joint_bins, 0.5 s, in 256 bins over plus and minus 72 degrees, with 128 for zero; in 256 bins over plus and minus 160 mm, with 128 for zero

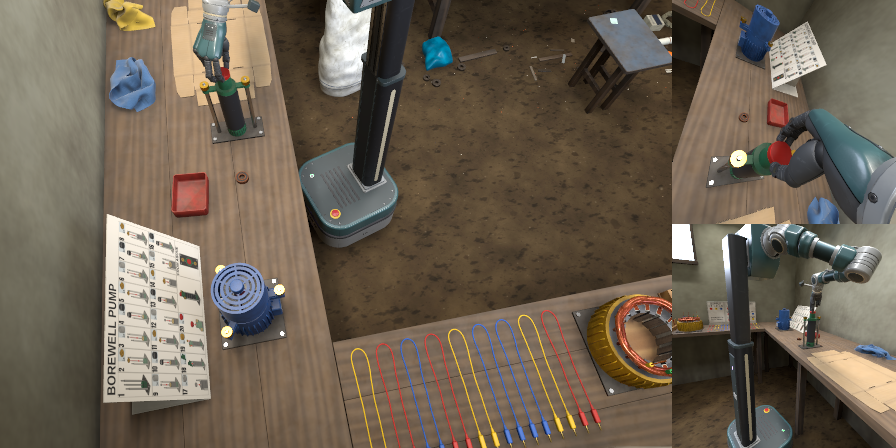R joints 48 57 -71 130 45 -57 30, 409 -67 1066, -1 1 -100, 72 69 0, 32, tips 16 22 124, 24 68 125, 6 70 125, -10 43 56, -22 42 51. Torso joints 896. Base. Camera 603 884 2036, -23 -37 -90, -88 48 3

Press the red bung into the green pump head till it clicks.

126 127 127 126 125 129 128 43 129 130 127 128 127 128 128 126 128 128 128 127 128 128 128 128 128 128 128
